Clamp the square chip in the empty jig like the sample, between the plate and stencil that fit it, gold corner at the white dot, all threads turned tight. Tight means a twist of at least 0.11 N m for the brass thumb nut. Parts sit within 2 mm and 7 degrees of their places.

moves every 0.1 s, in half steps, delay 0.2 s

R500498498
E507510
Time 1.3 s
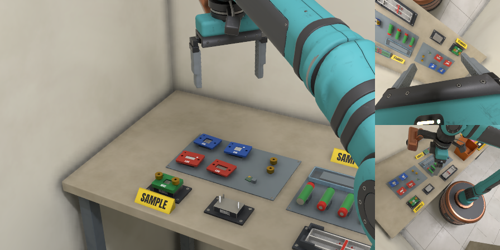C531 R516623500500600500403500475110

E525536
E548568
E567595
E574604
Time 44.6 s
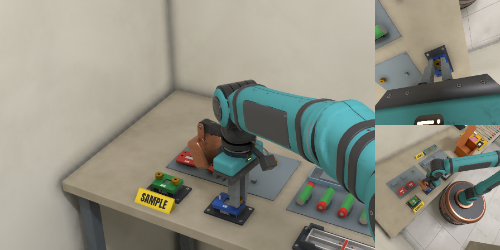C531 R520692494500600500415500447016

R500500500500634500500
R500500500500634500500
R500500500500636498500
R500500500499636498500
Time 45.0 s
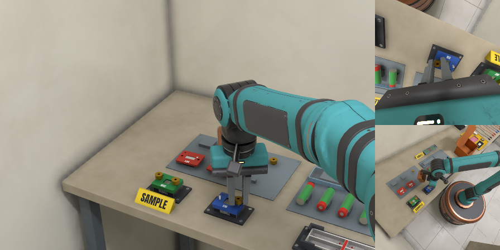C531 R520692494499600500401500516016

R500500500500636500500
R500500500500634500500
R500500500500634500500
R500500500500634500500
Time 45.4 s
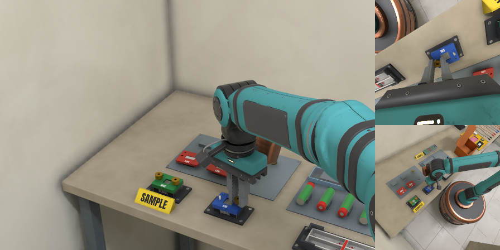C531 R520692494499600500445500583016

R500500500500636500500
R500500500500636500500
R500500500500632500500
R500500500500618500500
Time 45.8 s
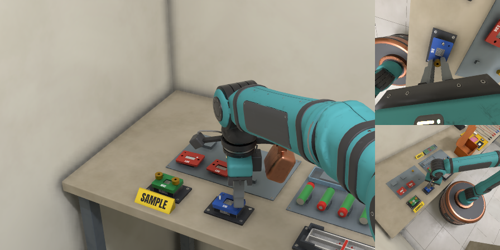C531 R520692494500600500523500597016

R500498500500596500500
R500498500500560500500
hold
hold
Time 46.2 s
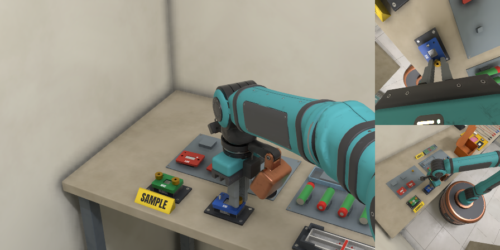C531 R520692494500600500579500561016

R500498500500502500500
hold
hold
R500498500500484500510
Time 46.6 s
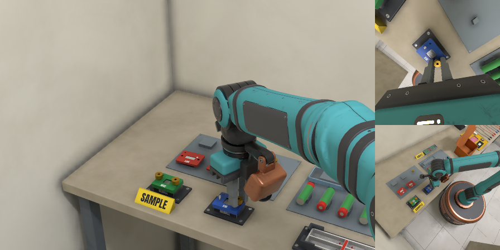C531 R520692494500600500584500555016

R500498500500464500500
R501500498500426500500
R500498497500394500500
R500498497500374500500
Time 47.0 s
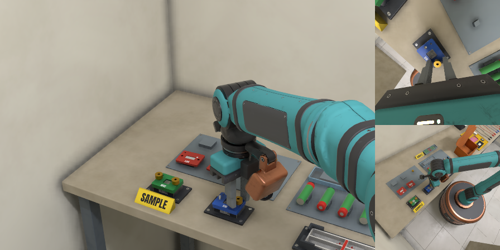C531 R520692494500600500571500570026

R500498497500368500500
R501498497500366500500
R502498498500364500500
R500498498502364500500
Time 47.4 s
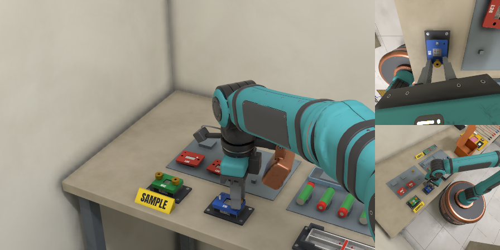C531 R520692494500600500511500599026

R500498498502366500500
R501498498502366501500
R501498498500366500500
R501498499500364500500
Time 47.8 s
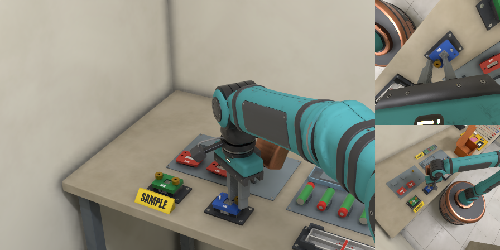C531 R520692494500600500434500575026

R499498498500364500500
R499498498501364502500
R500498498500366502500
R502498498500366500500
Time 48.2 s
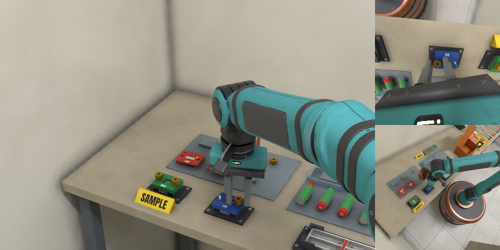C531 R519692494500600500400500492026

R502496499500366500500
R501496498500366500500
R501498498500366500500
R500498500501364502500
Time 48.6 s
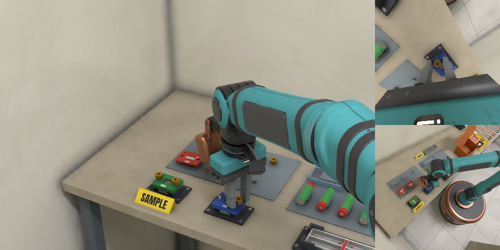C531 R520692494500600500438500422026

R500498500501364502500
R499498498500364500500
R500498498500366500500
R500498498500366500500
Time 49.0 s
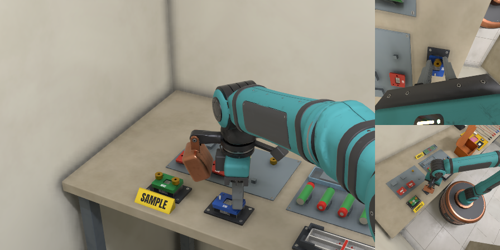C531 R520692494500600500516500401026

R501498498500366500500
R501498498500364500500
R501498499500368500500
R502498499500384500500
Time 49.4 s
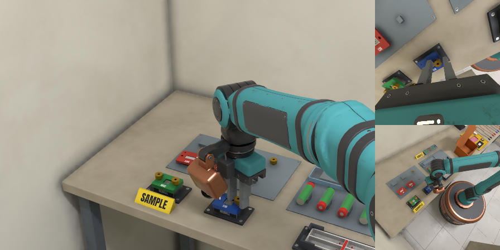C531 R520692494500600500577500436026

R501498497500406500500
R500498498500440500500
hold
hold
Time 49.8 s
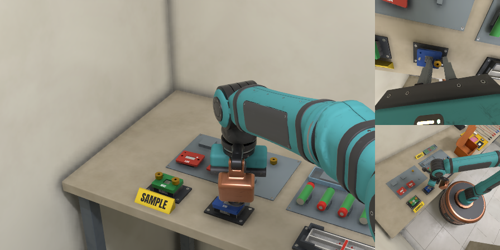C531 R520692494499600500600501499026

hold
hold
R502498498500516500482
R502498498500536500500
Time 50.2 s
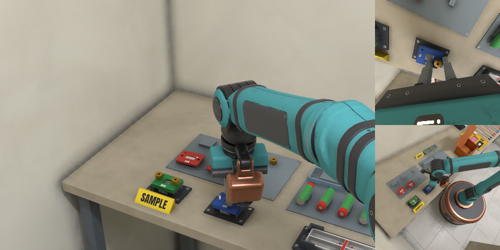C531 R520692494500600500600500506026

R500498498500572500500
R500498498500604500500
R500498498500626500500
R499498498500634500500
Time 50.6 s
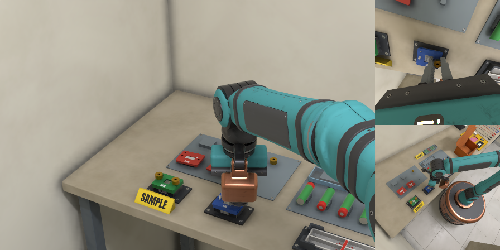C531 R520692494500600500598500478017

R499498498500634500500
R499498498500634500500
R498498499500634500500
R498498499500636500500
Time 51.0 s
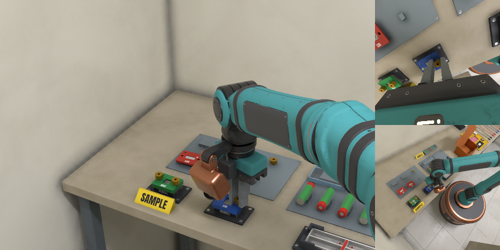C531 R520692494500600500552500415016

R498498500500636500500
R500498500500636500500
R500496500500634500500
R500496500500634500500
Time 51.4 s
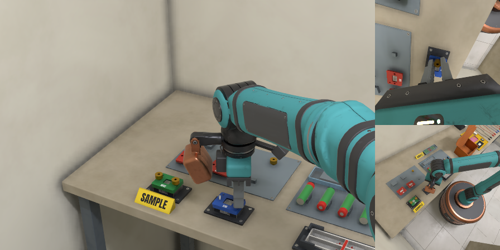C531 R520692494500600500472500404016

R499496498500636500500
R499496499501636501500
R500496500502636501500
R500496500500634500500
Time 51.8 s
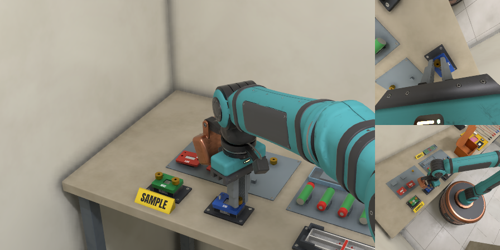C531 R520692494500600499410500455016

R500496500500634500500
R500496500500634500500
R500496500500636500500
R500496500500636500500
